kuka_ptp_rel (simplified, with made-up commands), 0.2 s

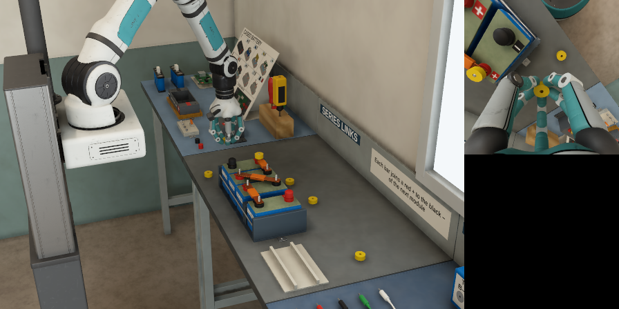R joints -30 40 111 0 29 -51, 482 250 989, 0 0 -100, 15 99 1, 22, tips 0 -19 146, 17 -6 146, 10 16 146, -11 16 146, -17 -6 146. Torso joints 862. Base. Camera -42 -1555 1858, 26 86 -44, 95 -30 -3

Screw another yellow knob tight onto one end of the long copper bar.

PTP_REL {A1 3.91, A2 -3.63, A3 4.43, A4 -0.37, A5 -0.81, A6 -22.00}
GRIP(7.3)
SET_ring({ring_x -1.1, ring_y -0.7, ring_z -0.1})
